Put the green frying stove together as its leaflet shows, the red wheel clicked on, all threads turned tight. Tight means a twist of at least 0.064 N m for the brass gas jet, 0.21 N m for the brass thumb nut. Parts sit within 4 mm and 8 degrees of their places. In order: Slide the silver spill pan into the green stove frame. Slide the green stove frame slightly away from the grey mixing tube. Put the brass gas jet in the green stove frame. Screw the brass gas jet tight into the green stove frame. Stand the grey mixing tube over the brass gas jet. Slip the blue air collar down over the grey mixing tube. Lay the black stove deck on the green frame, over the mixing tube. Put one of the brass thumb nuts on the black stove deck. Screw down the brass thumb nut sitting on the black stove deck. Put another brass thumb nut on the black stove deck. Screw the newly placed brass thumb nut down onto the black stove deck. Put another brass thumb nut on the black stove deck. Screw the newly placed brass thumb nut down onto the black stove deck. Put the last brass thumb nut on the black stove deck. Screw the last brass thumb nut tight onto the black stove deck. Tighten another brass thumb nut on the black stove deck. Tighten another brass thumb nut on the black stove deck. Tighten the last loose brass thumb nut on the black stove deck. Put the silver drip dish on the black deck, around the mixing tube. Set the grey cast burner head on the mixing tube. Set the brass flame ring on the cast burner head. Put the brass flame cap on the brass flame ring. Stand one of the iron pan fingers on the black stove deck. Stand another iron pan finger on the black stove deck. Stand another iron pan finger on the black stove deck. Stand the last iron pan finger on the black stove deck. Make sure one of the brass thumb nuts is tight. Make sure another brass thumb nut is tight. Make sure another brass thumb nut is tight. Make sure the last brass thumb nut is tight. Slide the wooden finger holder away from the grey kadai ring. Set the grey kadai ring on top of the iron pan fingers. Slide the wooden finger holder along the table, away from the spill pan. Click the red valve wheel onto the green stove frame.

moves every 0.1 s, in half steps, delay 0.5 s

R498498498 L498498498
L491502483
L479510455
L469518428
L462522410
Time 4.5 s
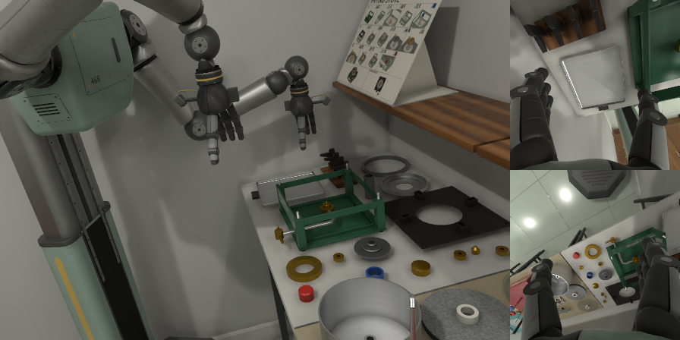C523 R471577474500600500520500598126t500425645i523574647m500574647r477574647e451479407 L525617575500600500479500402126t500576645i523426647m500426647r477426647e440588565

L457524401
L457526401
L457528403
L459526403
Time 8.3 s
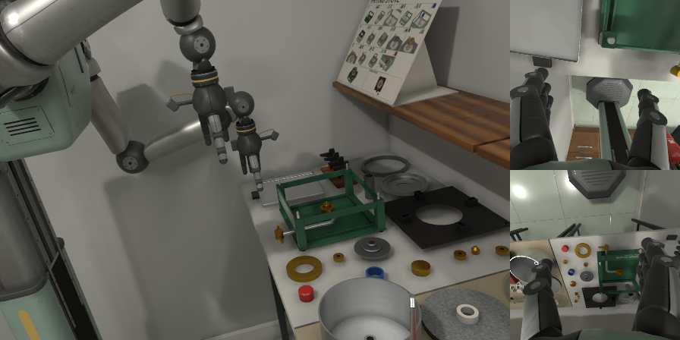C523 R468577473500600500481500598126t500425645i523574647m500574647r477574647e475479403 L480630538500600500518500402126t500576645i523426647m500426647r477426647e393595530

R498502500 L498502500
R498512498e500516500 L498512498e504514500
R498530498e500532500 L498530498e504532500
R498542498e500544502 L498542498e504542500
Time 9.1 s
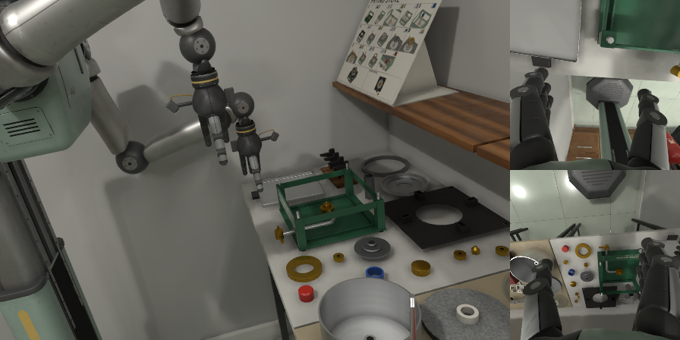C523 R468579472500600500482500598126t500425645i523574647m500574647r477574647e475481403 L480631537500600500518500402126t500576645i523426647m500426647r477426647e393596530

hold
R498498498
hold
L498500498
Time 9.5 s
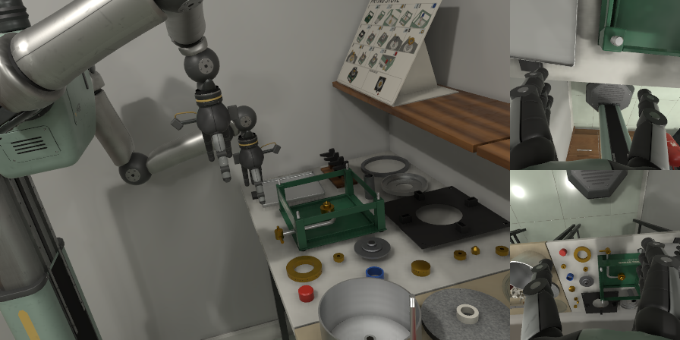C523 R468589472500600500482500598126t500425645i523574647m500574647r477574647e475491403 L480642537500600500518500402126t500576645i523426647m500426647r477426647e392605530

hold
Lt500501500i500499500m500499500r500499500
Lt500507496i500493497m500493497r500493497
Lt500516490i500483491m500483491r500483491
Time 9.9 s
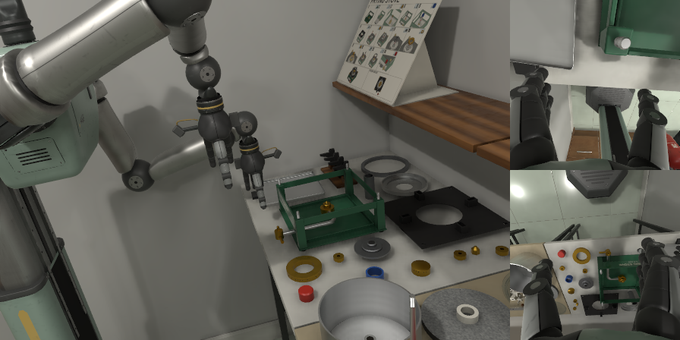C523 R468592472500600500481500598126t500425645i523574647m500574647r477574647e475494403 L480645538501600500518500402126t500576645i523426647m500426647r477426647e393610530

Lt500522484i500479488m500479488r500479488
Lt500522482i500481487m500481487r500481487
Li500485488m500485488r500485488
Li500491492m500491492r500491492
hold
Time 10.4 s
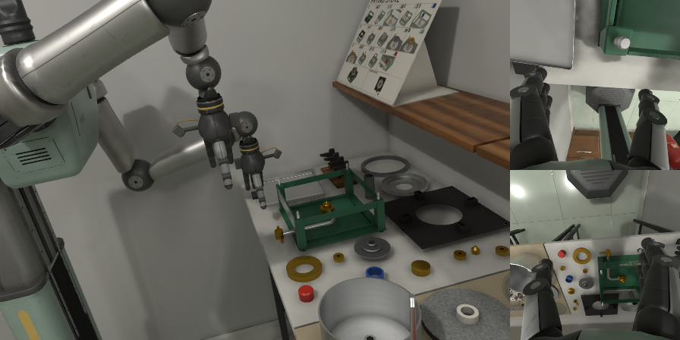C523 R468592472500600500482500598126t500425645i523574647m500574647r477574647e475494403 L480645537500600500518500402126t500581642i523420644m500420644r477420644e393610530

Lt500502498
L500498504500508500500t500498502i500503502m500503502r500503502
L507498512500532500500t500494506i500508505m500508505r500508505
L513498521500554498500t500491509i500511507m500511507r500511507
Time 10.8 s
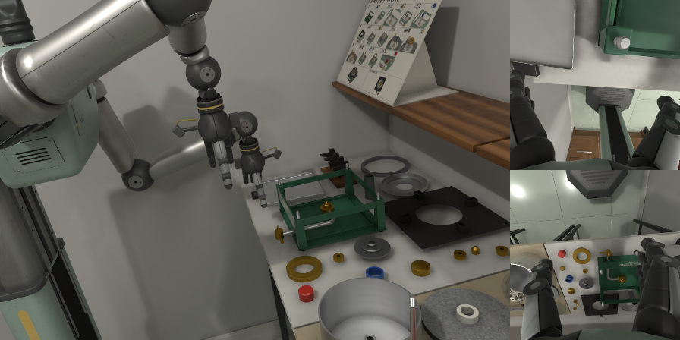C523 R468592472500600500481500598126t500425645i523574647m500574647r477574647e475494403 L480645537500600500518500402126t500600627i523400630m500400630r477400630e393610530

L518500531502570498500t500489510i500512508m500512508r500512508
L522500535502580500500t500488510i500512508m500512508r500512508
L523500537500582500500t500487509i500510507m500510507r500510507
L523500537500582500500t500487508i500510506m500510506r500510506
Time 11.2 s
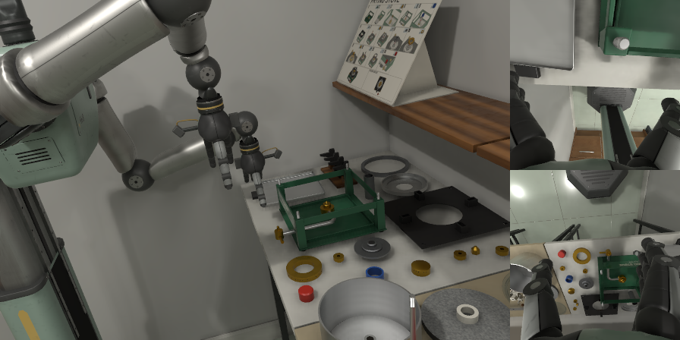C523 R468592472500600500481500598126t500425645i523574647m500574647r477574647e475494403 L481645538500600500512500401126t500601626i523399630m500400630r477400630e393610530

L523500537502582500500t500492505i500506504m500506504r500506504
L523498537502582498500t500494503i500506503m500506503r500506503
L523498537502584498500t500496502i500504502m500504502r500504502
L523500537502582500500t500498501i500502501m500502501r500502501
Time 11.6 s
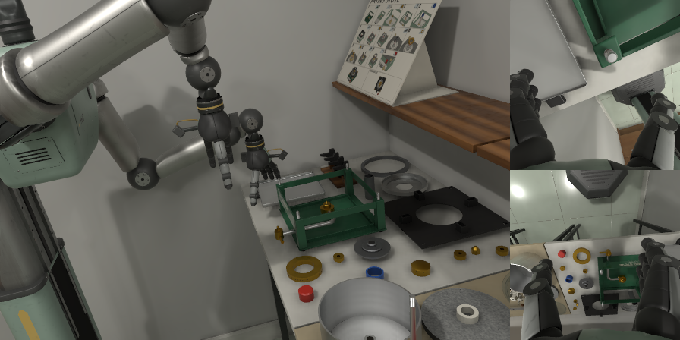C523 R468592472500600500482500598126t500425645i523574647m500574647r477574647e475494403 L486645546500600499451500413126t500589637i523414640m500414640r477414640e400608528

L523500539502582500500t500502499i500499500m500499500r500499500
L523500539500582500500t500500501i500501501m500501501r500501501
L523498537500584500500t500497502i500502501m500502501r500502501
L522500535502584500500t500499501i500501501m500501501r500501501
